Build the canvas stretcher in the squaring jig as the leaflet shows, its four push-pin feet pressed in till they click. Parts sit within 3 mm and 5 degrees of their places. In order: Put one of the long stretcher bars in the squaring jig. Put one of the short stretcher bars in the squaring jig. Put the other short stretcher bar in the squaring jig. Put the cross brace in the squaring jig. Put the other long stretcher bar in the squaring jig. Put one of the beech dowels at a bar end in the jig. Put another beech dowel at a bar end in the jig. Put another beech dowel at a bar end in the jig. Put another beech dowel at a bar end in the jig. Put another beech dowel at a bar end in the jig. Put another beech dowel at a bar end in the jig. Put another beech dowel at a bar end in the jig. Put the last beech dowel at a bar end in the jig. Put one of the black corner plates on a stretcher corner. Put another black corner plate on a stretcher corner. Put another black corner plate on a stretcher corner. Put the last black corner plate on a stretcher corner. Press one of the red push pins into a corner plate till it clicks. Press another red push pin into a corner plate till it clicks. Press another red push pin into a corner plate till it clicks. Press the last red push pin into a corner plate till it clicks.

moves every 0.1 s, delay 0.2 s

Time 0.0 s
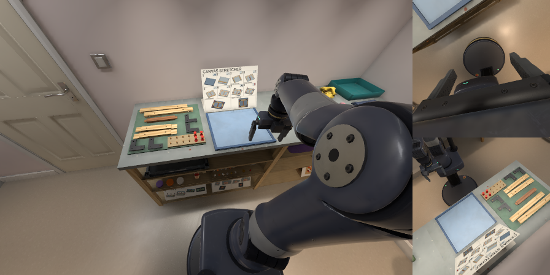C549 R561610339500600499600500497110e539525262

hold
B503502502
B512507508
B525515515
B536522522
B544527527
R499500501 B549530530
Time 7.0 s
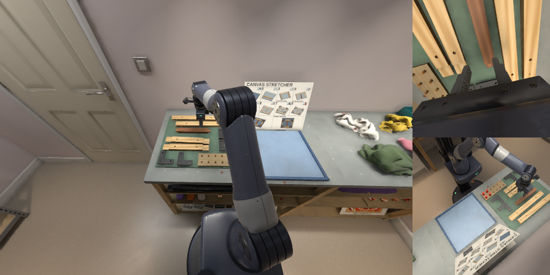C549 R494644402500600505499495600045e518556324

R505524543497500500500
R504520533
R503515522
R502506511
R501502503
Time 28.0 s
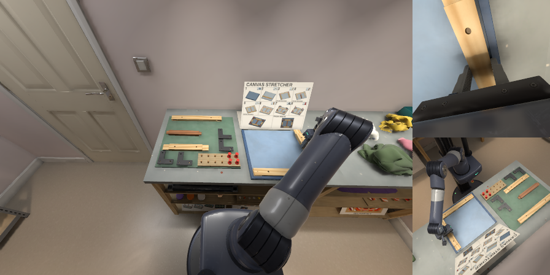C549 R647663368500600500600500498039e592570314

R499501499
hold
hold
R500499498
R501499496
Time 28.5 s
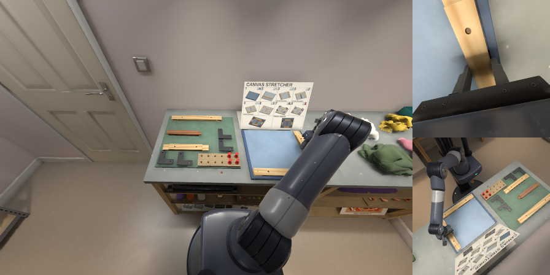C549 R647665368500600500600500497039e593571314

R501499495
R500499495
R500499494
R500499494
R499499494
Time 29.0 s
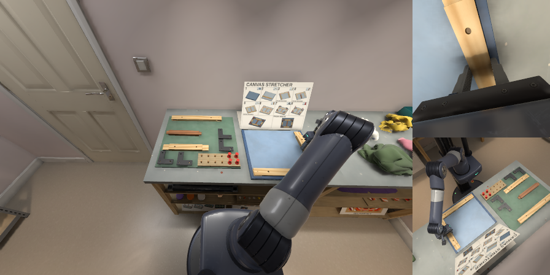C549 R648665366500600500600500497039e593570313

R499499494
R499499494
R500499494
R500499494
R500499494
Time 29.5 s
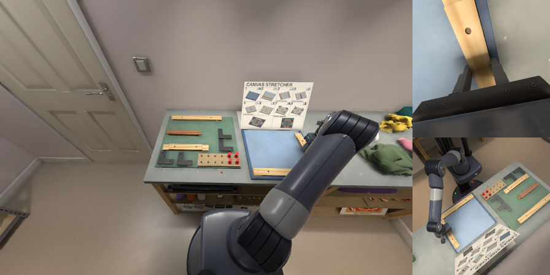C549 R647665363500600500600500497039e593568312

R499499494
R499499494
R499499494
R499499494
R499499494
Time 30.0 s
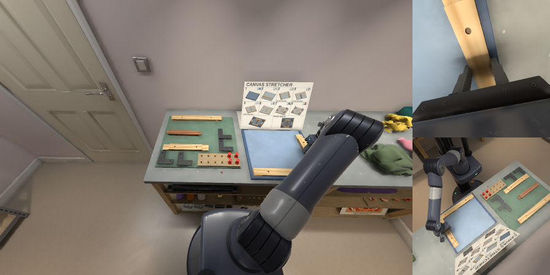C549 R648665361500600500600500497039e593566310

R500499494
R500499494
R499499494
R499499495
hold
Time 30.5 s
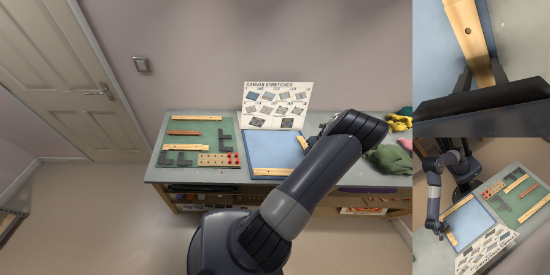C549 R647665358500600500600500497039e593564308

R499499499500500500500
hold
hold
R500499499
hold
hold
R500499499500500500511
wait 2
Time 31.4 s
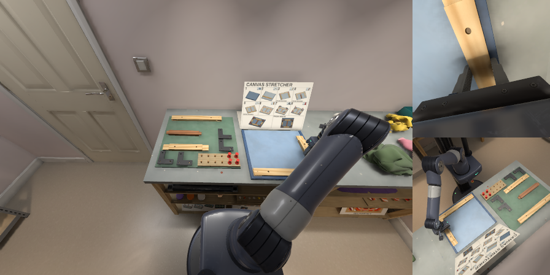C549 R647665357500600501600500497039e593564308

R499500499
R499499499
R499490500
R498479500
R487471500500503500500
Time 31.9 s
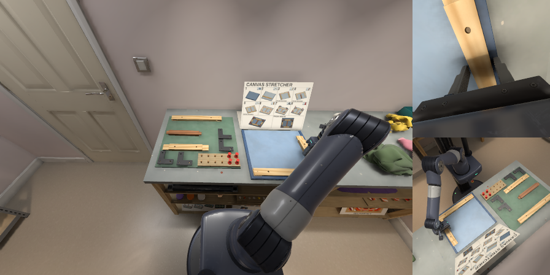C549 R647665357500600500600500497050e593564308

R473469501500507500500
R459475503500510500500
R451485503500512500500
R447492503500514500500
R447495503500514501500
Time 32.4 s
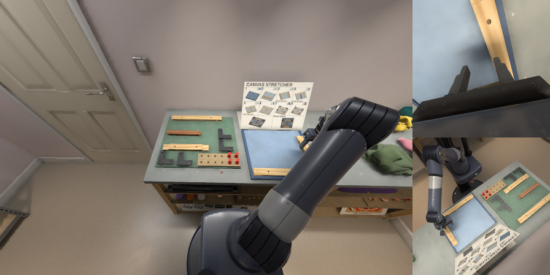C549 R631651359500600501599500483050e581551305

R447497503500514501500
R447498503500514501500
R446499503500514501500
R446499504500514501500
R446499504499514500500
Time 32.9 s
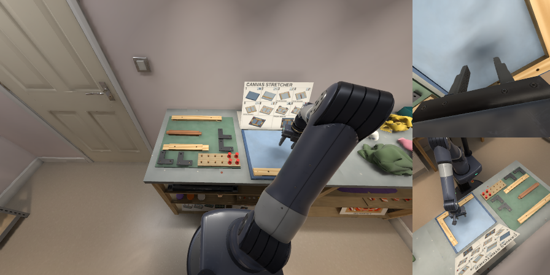C549 R603650361500600501591500458050e566542303

R446498503500514500500
R447498503500514501500
R446499503500514501500
R447499504500514501500
R446499503500514501500
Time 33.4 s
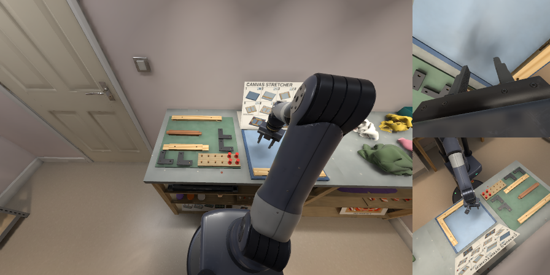C549 R577649363501600500578500438050e555538301

R447499503500514501500
R447499503500514501500
R447499503500514501500
R447499503500514501500
R448498504500514501500
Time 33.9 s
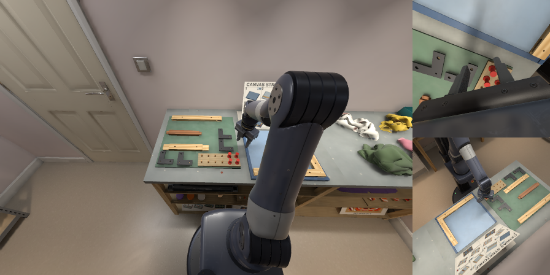C549 R547649366500600500559500419050e543536301

R447498504500514501500
R447499503500514501500
R447499503500514500500
R448499503500514500500
R448499503500514501500
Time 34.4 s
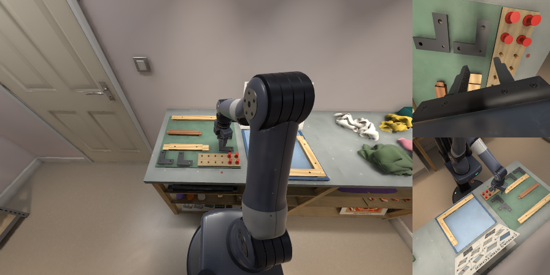C549 R519648368500600500536500407050e531537302

R448500503500514501500
R448503503500514501500
R448507503500513501500
R451512503500513501500
R465516502500510501500
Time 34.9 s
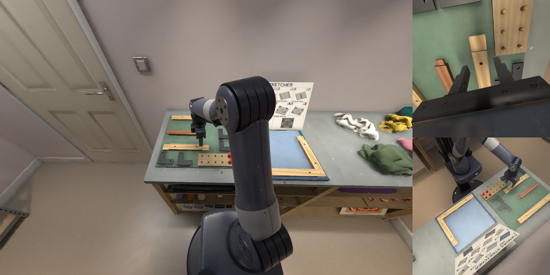C549 R487650371500600500508500400050e516544307

R481518501501505500500
R493512500501502500500
hold
R501499499500500501500
hold
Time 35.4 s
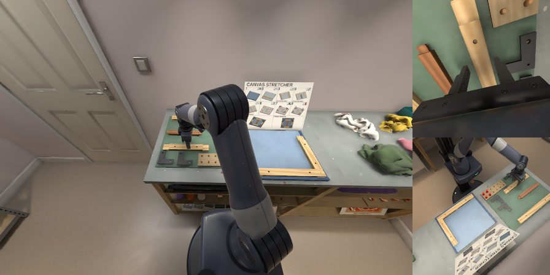C549 R476657372501600500498500400050e509549311

hold
R502507500
R502516500
R502520499
R501518499
